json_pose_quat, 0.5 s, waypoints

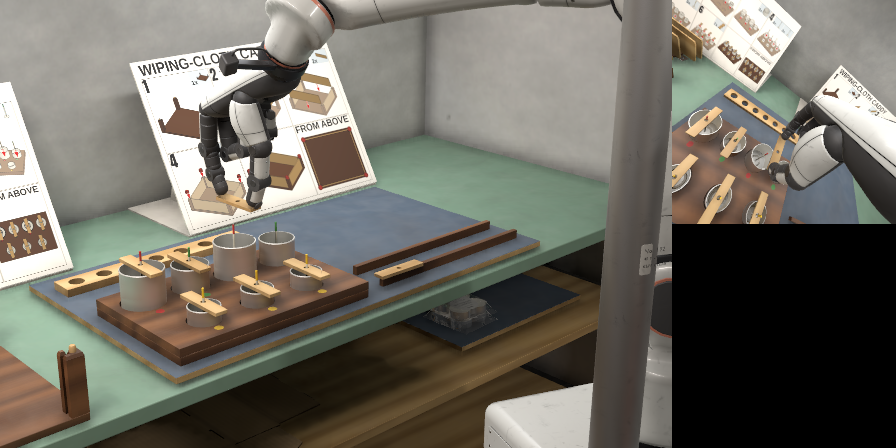R 466 424 960, 0 -1 -100, 93 37 -1, 33, tips 22 32 176, 22 107 178, 9 63 91, -14 60 82, -31 58 74. Base. Camera -908 773 1413, 89 -32 -34, -34 -94 -1
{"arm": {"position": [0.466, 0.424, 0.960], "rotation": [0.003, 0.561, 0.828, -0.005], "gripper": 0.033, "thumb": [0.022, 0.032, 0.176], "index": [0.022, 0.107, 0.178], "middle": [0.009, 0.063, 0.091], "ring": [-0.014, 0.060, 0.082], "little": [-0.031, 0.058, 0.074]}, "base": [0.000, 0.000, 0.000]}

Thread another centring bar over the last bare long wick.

{"arm": {"position": [0.465, 0.428, 0.952], "rotation": [0.002, 0.561, 0.828, -0.001], "gripper": 0.017, "thumb": [0.022, 0.036, 0.176], "index": [0.022, 0.105, 0.177], "middle": [0.009, 0.063, 0.092], "little": [-0.030, 0.058, 0.075]}}
